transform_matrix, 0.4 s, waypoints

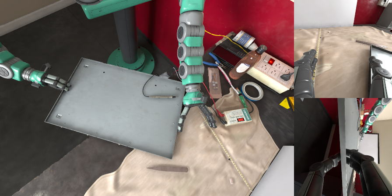R 519 -520 768, 62 70 -34, 22 26 94, 0, tips 0 -10 145, 12 6 146, -12 6 146. L 964 -77 797, 87 -33 -37, -32 -94 9, 126, tips 0 75 145, 12 -74 147, -12 -74 147. Camera 978 -338 1395, -34 20 -92, 46 89 2
right matrix: -0.750 0.218 0.624 0.519 0.661 0.261 0.704 -0.520 -0.009 0.940 -0.340 0.768; gripper: 0.000; thumb: 0.000 -0.010 0.145; index: 0.012 0.006 0.146; middle: -0.012 0.006 0.146
left matrix: 0.383 -0.322 0.866 0.964 -0.041 -0.942 -0.332 -0.077 0.923 0.092 -0.375 0.797; gripper: 0.126; thumb: 0.000 0.075 0.145; index: 0.012 -0.074 0.147; middle: -0.012 -0.074 0.147

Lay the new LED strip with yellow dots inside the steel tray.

right matrix: -0.760 0.215 0.613 0.518 0.650 0.261 0.714 -0.521 -0.006 0.941 -0.338 0.768; thumb: 0.000 0.004 0.138; index: 0.012 -0.001 0.143; middle: -0.012 -0.006 0.141
left matrix: 0.384 -0.322 0.866 0.964 -0.042 -0.942 -0.332 -0.078 0.923 0.091 -0.375 0.794; thumb: 0.000 0.076 0.145
